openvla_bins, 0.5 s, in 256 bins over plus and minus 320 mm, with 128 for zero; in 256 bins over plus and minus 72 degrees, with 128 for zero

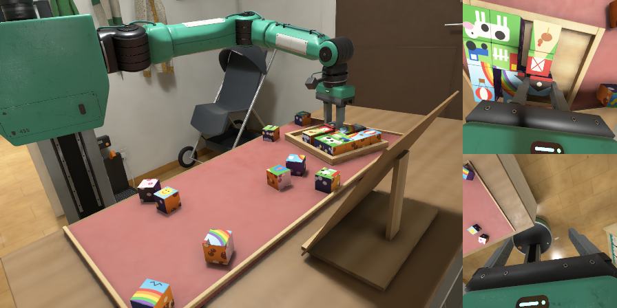R -491 -53 385, 11 91 41, -88 27 -38, 110. L 302 -86 923, 11 90 42, -38 -35 86, 39. Base. Camera 385, -11 -91 -41

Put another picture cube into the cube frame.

128 128 128 128 128 128 255 129 130 126 128 128 128 126 128 128 128
